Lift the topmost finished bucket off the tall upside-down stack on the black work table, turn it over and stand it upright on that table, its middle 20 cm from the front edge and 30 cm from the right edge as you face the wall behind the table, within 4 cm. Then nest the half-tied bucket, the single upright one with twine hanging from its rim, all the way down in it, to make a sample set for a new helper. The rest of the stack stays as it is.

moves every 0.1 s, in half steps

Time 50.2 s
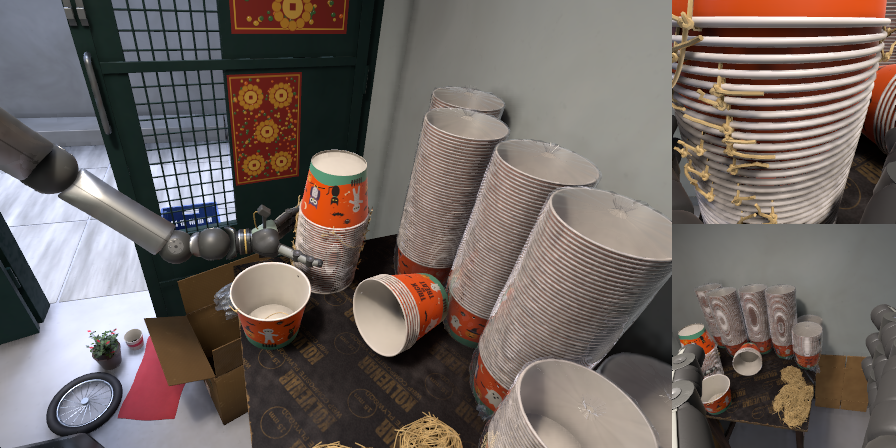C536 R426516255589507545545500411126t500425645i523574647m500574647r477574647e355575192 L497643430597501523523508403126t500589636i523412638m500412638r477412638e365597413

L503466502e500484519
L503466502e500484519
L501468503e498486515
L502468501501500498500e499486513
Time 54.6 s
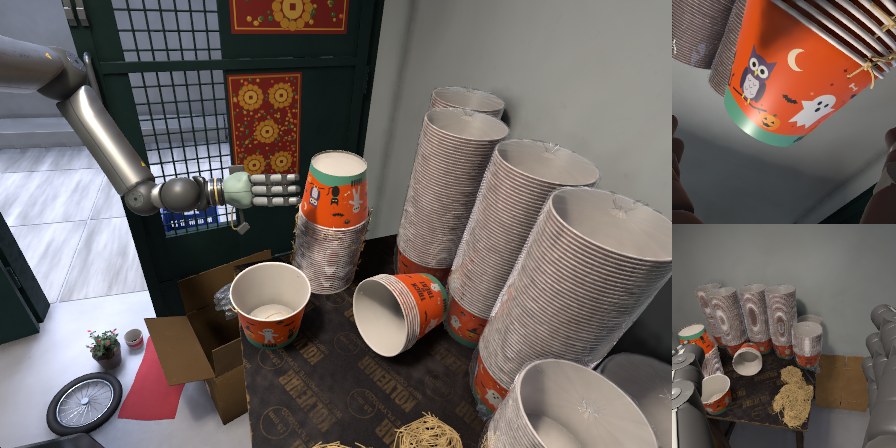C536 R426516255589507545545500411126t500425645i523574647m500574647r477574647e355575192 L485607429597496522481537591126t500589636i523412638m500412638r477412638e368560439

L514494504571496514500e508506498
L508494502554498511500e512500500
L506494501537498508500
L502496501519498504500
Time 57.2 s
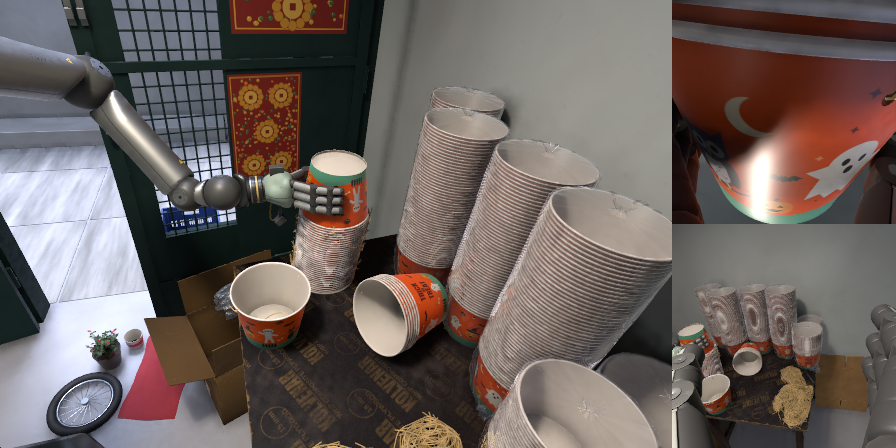C536 R426516255589508545545500411126t500425645i523574647m500574647r477574647e355575192 L505606434597495523477500597126t500578643i523423645m500426646r477428647e381562437

Lt500502499i500501500m500502501r500505500
Li500499500m500502501r500499500
Lt500497502i500500501m500503502r500499501
Lt500491504i500504502m500505502r500501502
Lr500504502
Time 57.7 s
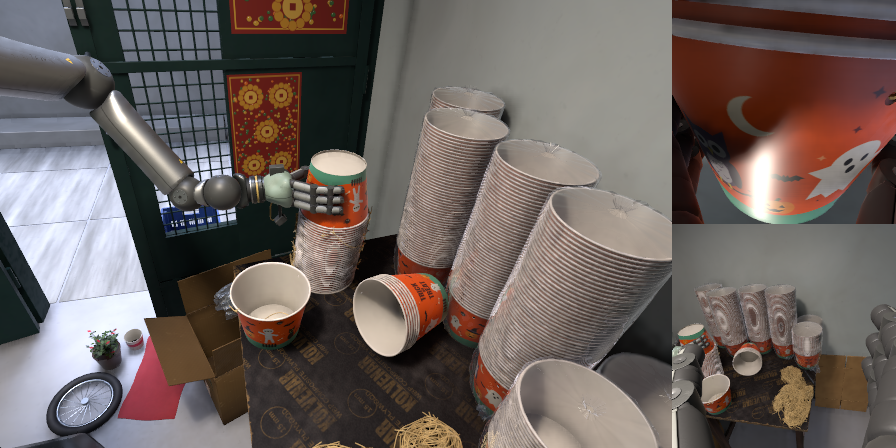C536 R426516255589507545545500411126t500425645i523574647m500574647r477574647e355575192 L505606434597495523477500597126t500578643i523424645m500428646r477431647e381562437

Lt500488505i500507503m500508501r500508501
Lm500509501
Li500507503r500506500
Lt500490504
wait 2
L498496499
L498492499
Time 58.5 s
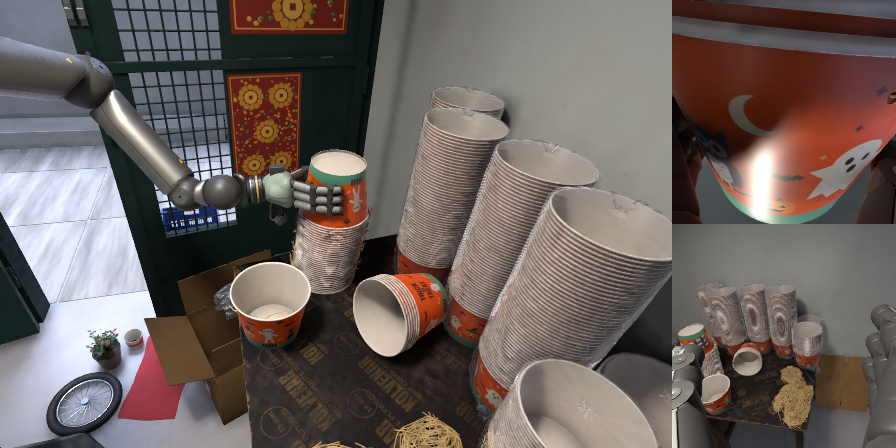C536 R426516255589507545545500411126t500425645i523574647m500574647r477574647e355575192 L505606434597495523477500597126t500578643i523424646m500429645r477432646e381562437

L498490496
L498488496500496500500
L500490496500486500500
L500492496501476498500i500505502
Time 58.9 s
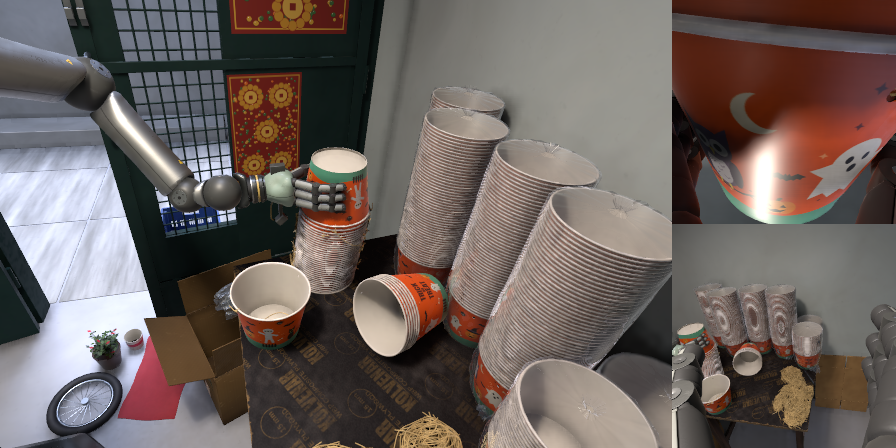C536 R426516255589507545545500411126t500425645i523574647m500574647r477574647e355575192 L505604433595495530470500595126t500578643i523425646m500429645r477432646e381563437

L501492494501470498500
L502492492500466500500
L502494492500462500500
L502494492501464498500
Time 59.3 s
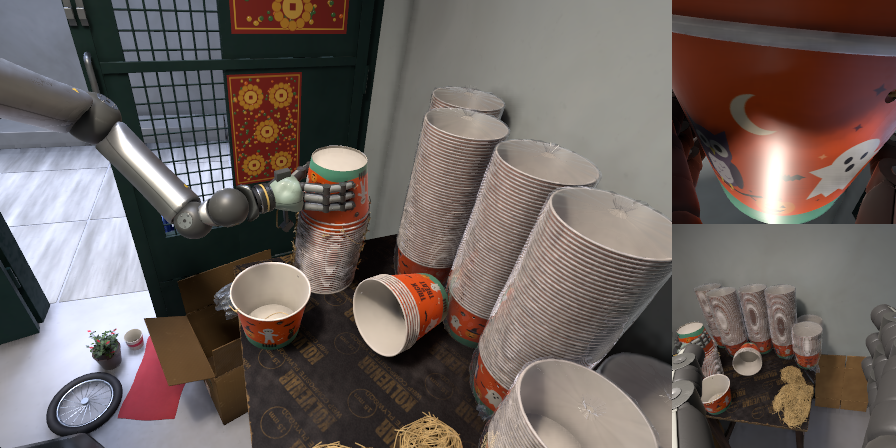C536 R426516255589508545545500411126t500425645i523574647m500574647r477574647e355575192 L506604433584495554446500584126t500577644i523425646m500430645r477433646e384577429

L502492492501470498500
L502492492500476500500e520562444
Li500503502r500506502e507542462
L498496499498496499500
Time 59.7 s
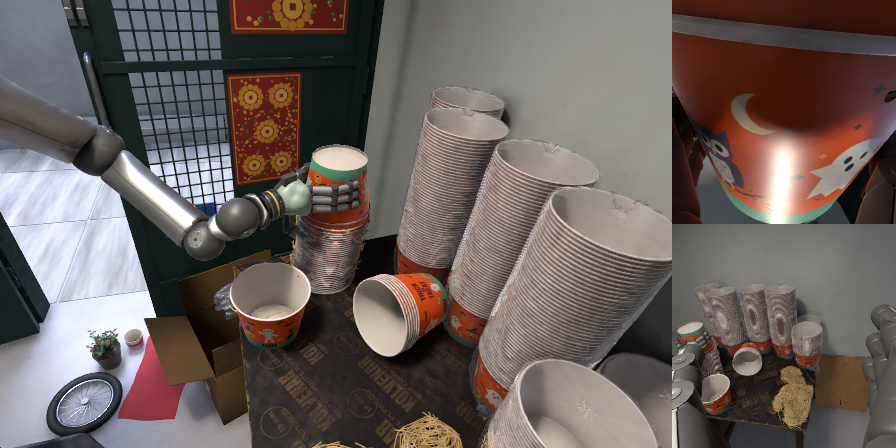C536 R426516255589508545545500411126t500425645i523574647m500574647r477574647e355575192 L506603432576495565435500576126t500577644i523425646m500430646r477433647e388589419

L497496501
hold
L497498501501500498500
hold
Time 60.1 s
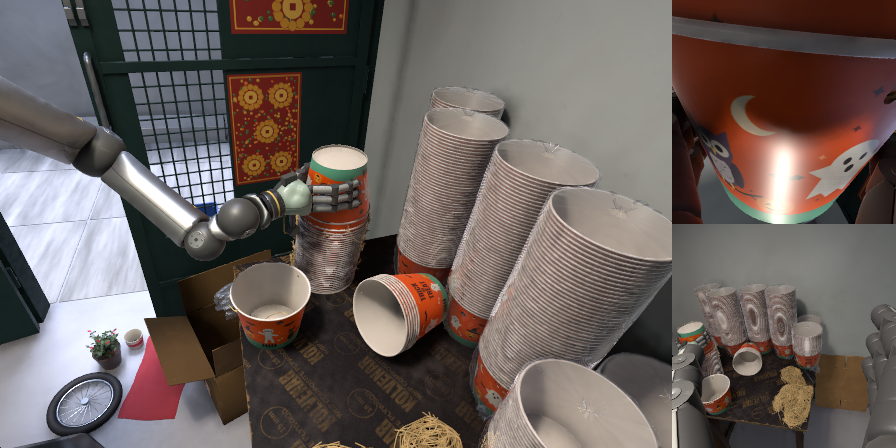C536 R426516255589508545545500411126t500425645i523574647m500574647r477574647e355575192 L506603432575495566434500575126t500577644i523425647m500430646r477434647e388589418

L496496500501504498500
L495496501501514498500i500503500m500507502r500505501
L494496506501524498500
L490494508500532500500
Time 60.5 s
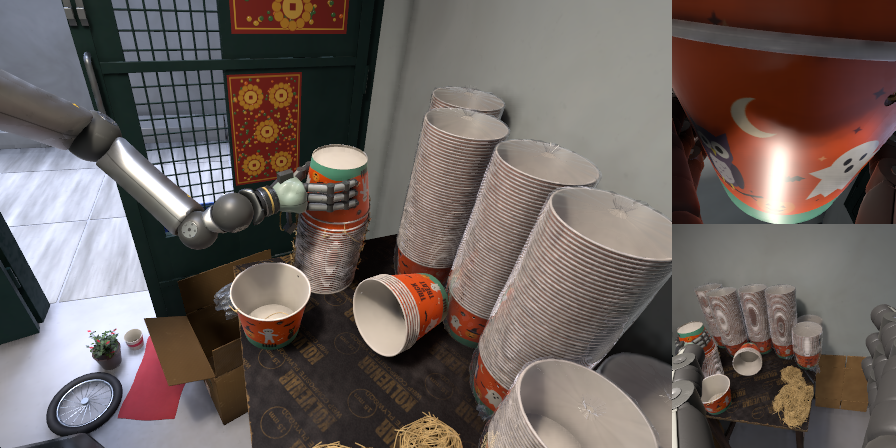C536 R426516255589507545545500411126t500425645i523574647m500574647r477574647e355575192 L506603433583494555445500583126t500577644i523426646m500431646r477434647e385584424

L490492508500534500500
L491490507500536500500
L494492506500536500500
L495492504500534500500
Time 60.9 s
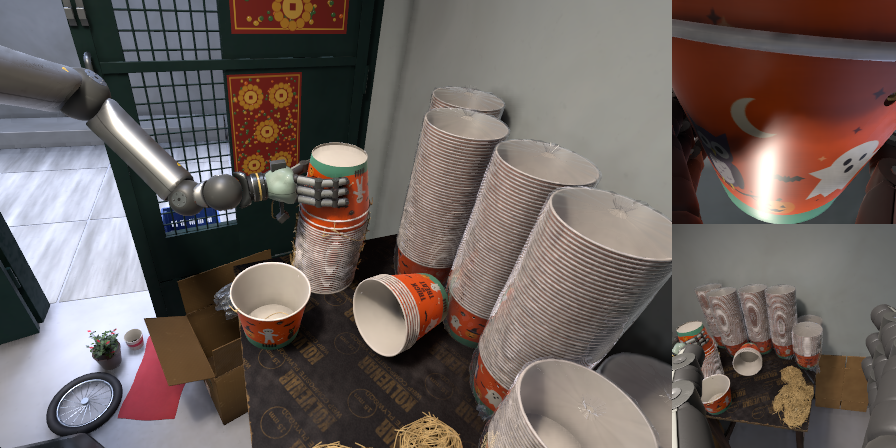C536 R426516255589507545545500411126t500425645i523574647m500574647r477574647e355575192 L505601434595494531469500595126t500576644i523426646m500431646r477434647e378568435

L495492504500528500500e478466517
L495494504502520501500e477486507
L493496503501512498500
L496496500501506498500
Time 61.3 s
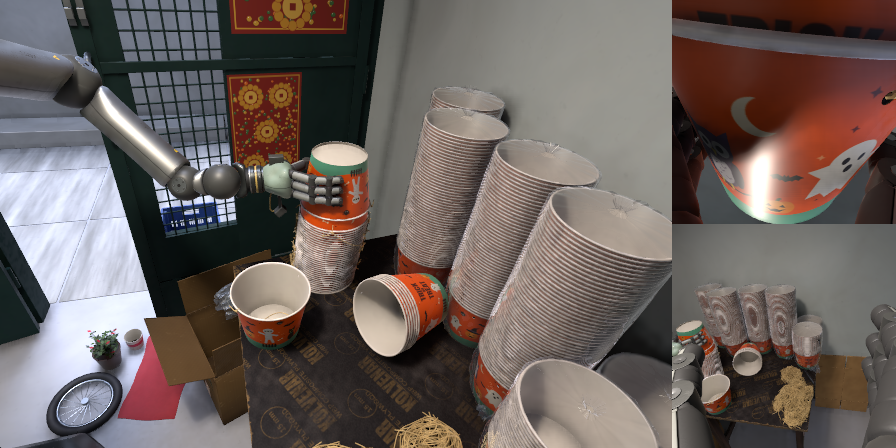C536 R426516255589507545545500411126t500425645i523574647m500574647r477574647e355575192 L504601434598494518482500598126t500575645i523426646m500431646r477434647e374563438

hold
Lt500490504i500503501m500510502r500508501
hold
L497496501
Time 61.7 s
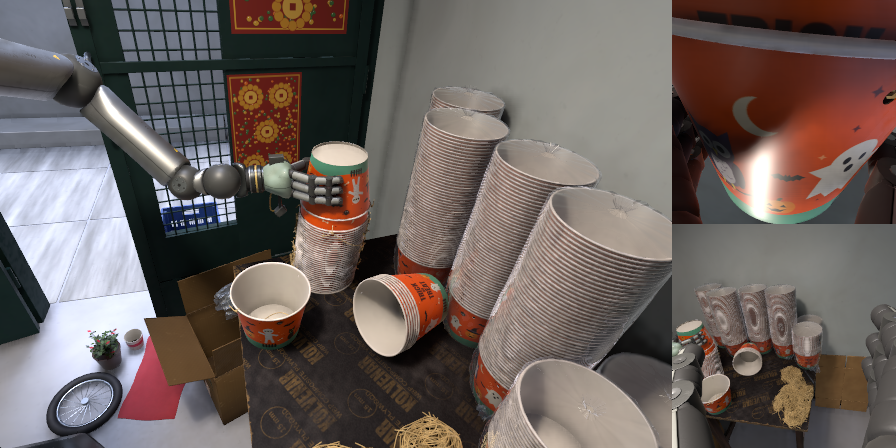C536 R426516255589508545545500411126t500425645i523574647m500574647r477574647e355575192 L505601434598494517483500598126t500576645i523427646m500432646r477435647e374562438

L496496502499508502500e490498501
L495494504499520502500e477494503
L494492506500526500500e475492503
L496490507500530500500e482494503
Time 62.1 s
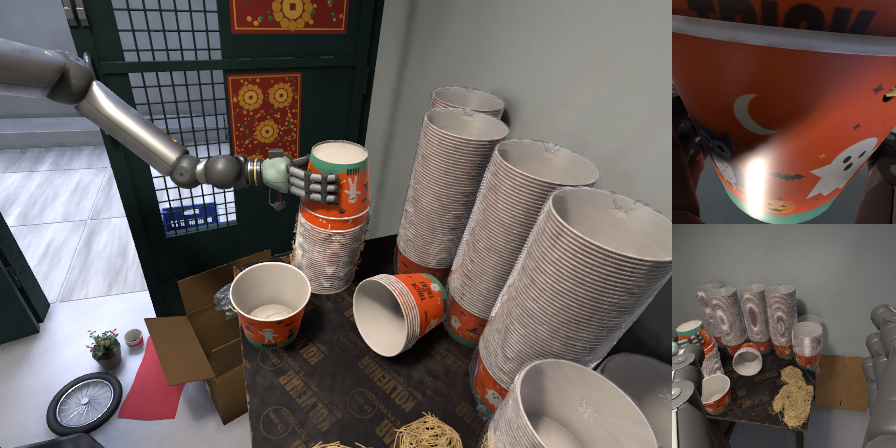C536 R426516255589507545545500411126t500425645i523574647m500574647r477574647e355575192 L504600435600495502498500600126t500575645i523427646m500432646r477435647e370561438

L497494505502528501500e490498501
L498494503500520500500
L497494501500502500500e489512496
L498492496500484500500e478532487
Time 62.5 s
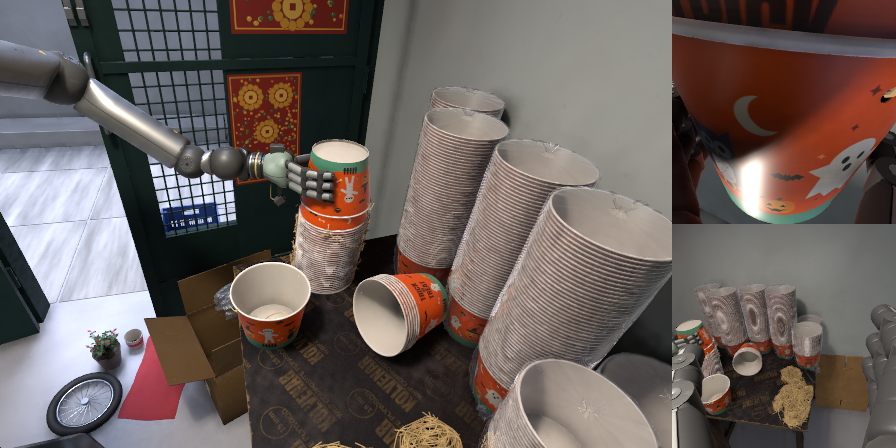C536 R426516255589508545545500411126t500425645i523574647m500574647r477574647e355575192 L504599435600496494506500600124t500574645i523427646m500432646r477436647e368562438

L497490493500472500500e474548477
L498488492501466498500
L501490491500464500500
L501492491500462500500t500493503r500507502
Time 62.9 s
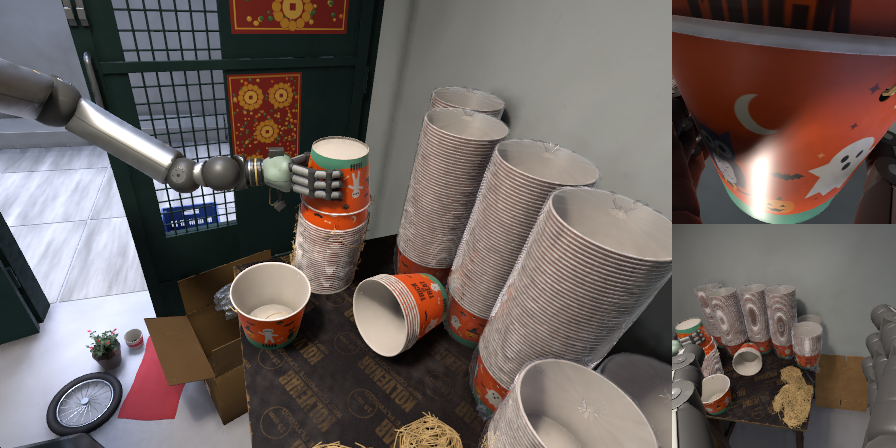C536 R426516255589507545545500411126t500425645i523574647m500574647r477574647e355575192 L505598434598495520480500598123t500574646i523428647m500433646r477436647e364571434

L501492491500462500500
L500492493500464500500
L501490494500466500500
L501490494499468497500
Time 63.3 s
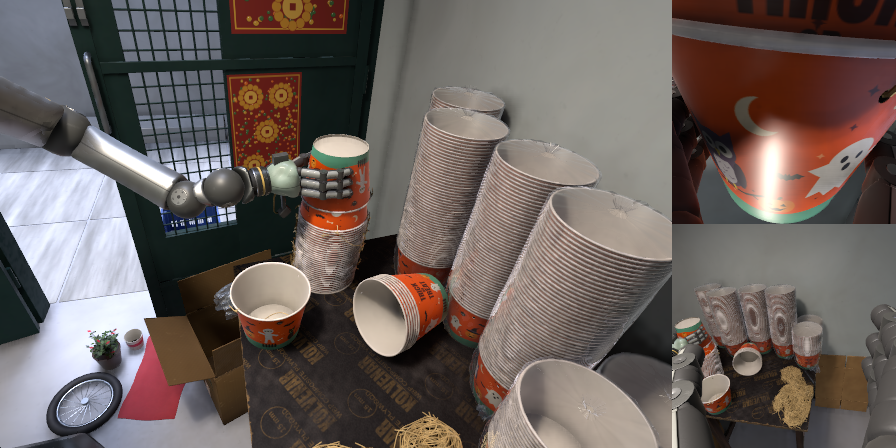C536 R426516255589508545545500411126t500425645i523574647m500574647r477574647e355575192 L505596433589495545455500589123t500574646i523428647m500433646r477437647e370583426

L500492493499474497500
L499496495500482500500t500494502i500505502r500506501
L498496499500490500500
L497496501
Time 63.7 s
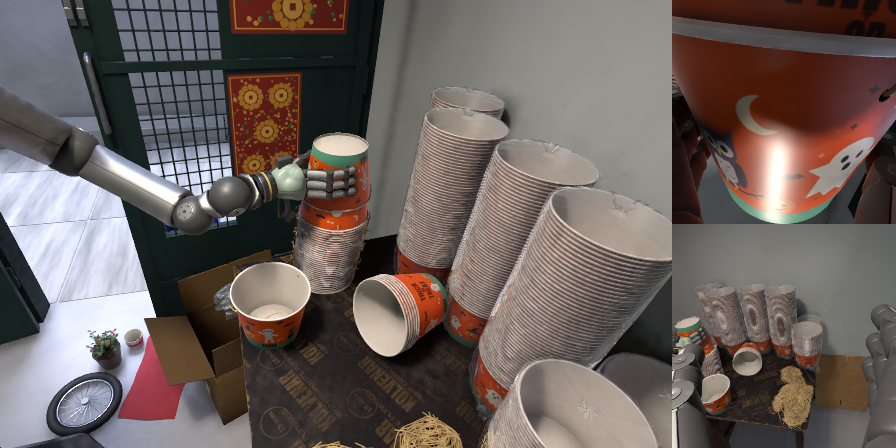C536 R426516255589508545545500411126t500425645i523574647m500574647r477574647e355575192 L505596433583495555445500583122t500574645i523430647m500434646r477437647e375591419

hold
hold
L496496500500510500500
L495494501503522499500t500495502i500502500m500506502r500504501e474458540
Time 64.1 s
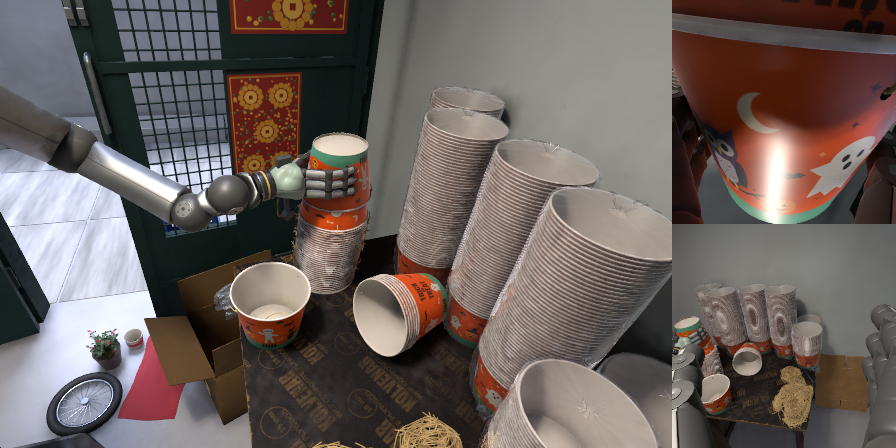C536 R426516255589508545545500411126t500425645i523574647m500574647r477574647e355575192 L505596433586495551449500586123t500575645i523430648m500434646r477437647e374590421

L493492503503530499500r500503501
L494492506500534500500t500496502i500501500m500505501
L494490506500536500500
L494492506500538500500m500504501
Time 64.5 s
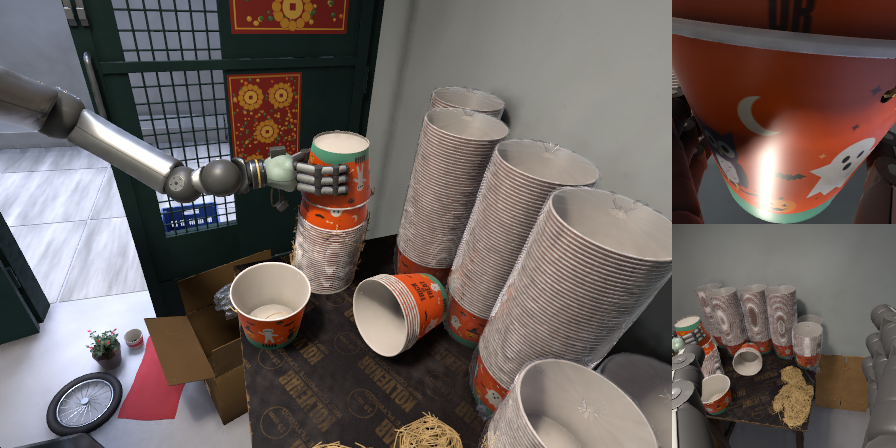C536 R426516255589507545545500411126t500425645i523574647m500574647r477574647e355575192 L505594434596495527473500596123t500576645i523430647m500435647r477437648e366576431

L496492507500538500500r500502500e476454525
L496492507500536500500e477474512
L495492509500536500500e483486506
L495492509500536500500e490488505
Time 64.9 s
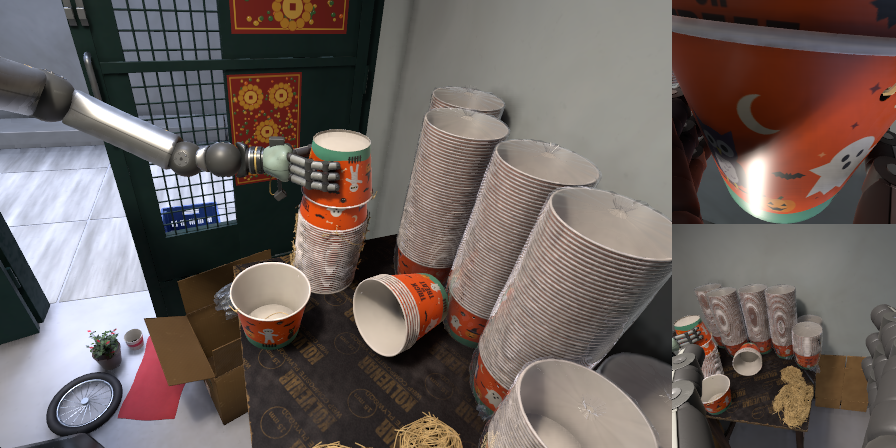C536 R426516255589507545545500411126t500425645i523574647m500574647r477574647e355575192 L505593435600495499501500600124t500575645i523430647m500434647r477437647e361569435

L497492505502528501500e500492504
L496492502502518501500e502498501
L497492498500500500500e493518489
L496492495499480497500e485542475
